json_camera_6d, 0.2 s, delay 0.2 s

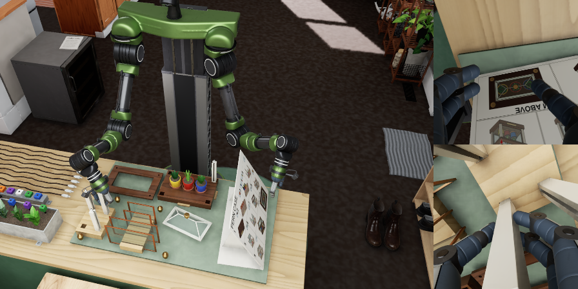R -493 252 1697, 0 73 69, -82 -39 41, 10, tips 0 -14 144, 12 16 147, -12 10 145. L 268 202 1752, -1 72 69, -44 62 -65, 59, tips 0 39 145, 12 -38 147, -12 -38 147. Base. Camera 2301, 1 -72 -69
{"right": {"position": [-0.493, 0.252, 1.697], "rotation": [-0.567, 0.564, -0.600, -0.824, -0.389, 0.413], "gripper": 0.010, "thumb": [0.000, -0.014, 0.144], "index": [0.012, 0.016, 0.147], "middle": [-0.012, 0.010, 0.145]}, "left": {"position": [0.268, 0.202, 1.752], "rotation": [0.900, 0.307, -0.309, -0.435, 0.618, -0.655], "gripper": 0.059, "thumb": [0.000, 0.039, 0.145], "index": [0.012, -0.038, 0.147], "middle": [-0.012, -0.038, 0.147]}, "base": [0.000, 0.000, 0.000]}

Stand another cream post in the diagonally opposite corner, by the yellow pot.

{"right": {"position": [-0.450, 0.217, 1.692], "rotation": [-0.567, 0.562, -0.603, -0.824, -0.390, 0.412], "gripper": 0.000, "thumb": [0.000, -0.007, 0.141], "index": [0.012, 0.005, 0.143], "middle": [-0.012, 0.007, 0.144]}, "left": {"position": [0.269, 0.202, 1.752], "rotation": [0.900, 0.307, -0.308, -0.435, 0.618, -0.655], "gripper": 0.060, "thumb": [0.000, 0.038, 0.145], "index": [0.012, -0.037, 0.147], "middle": [-0.012, -0.038, 0.147]}, "base": [0.000, 0.000, 0.000]}
